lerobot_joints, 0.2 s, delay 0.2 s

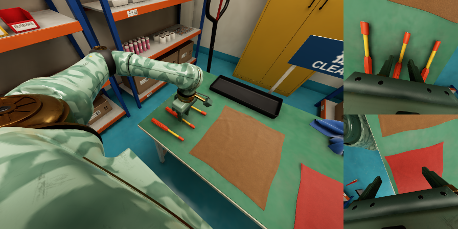R joints 98 73 -77 133 137 -121 11, 382 -301 952, 0 0 -100, 100 1 0, 110. L joints 87 51 -86 119 112 -106 10, 444 208 839, 0 0 -100, -100 2 0, 40. Torso joints 241. Base. Head 40 53. Camera 165 48 1267, 47 39 -80, 64 -77 0
{"right_j1.pos": 98.3, "right_j2.pos": 73.2, "right_j3.pos": -76.6, "right_j4.pos": 132.8, "right_j5.pos": 137.2, "right_j6.pos": -121.1, "right_j7.pos": 10.9, "right_grip.pos": 100, "left_j1.pos": 87.5, "left_j2.pos": 50.7, "left_j3.pos": -86.3, "left_j4.pos": 118.6, "left_j5.pos": 111.6, "left_j6.pos": -105.8, "left_j7.pos": 9.9, "left_grip.pos": 36, "t1.pos": 241.3, "forward.pos": 0.0, "left.pos": 0.0, "turn_left.pos": 0.0, "pan.pos": 39.7, "tilt.pos": 52.7}

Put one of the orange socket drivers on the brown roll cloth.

{"right_j1.pos": 98.3, "right_j2.pos": 73.2, "right_j3.pos": -76.6, "right_j4.pos": 132.8, "right_j5.pos": 137.2, "right_j6.pos": -121.1, "right_j7.pos": 10.9, "right_grip.pos": 100, "left_j1.pos": 85.2, "left_j2.pos": 50.3, "left_j3.pos": -86.5, "left_j4.pos": 117.6, "left_j5.pos": 108.8, "left_j6.pos": -104.3, "left_j7.pos": 7.8, "left_grip.pos": 36, "t1.pos": 241.3, "forward.pos": 0.0, "left.pos": 0.2, "turn_left.pos": 0.0, "pan.pos": 39.7, "tilt.pos": 52.7}
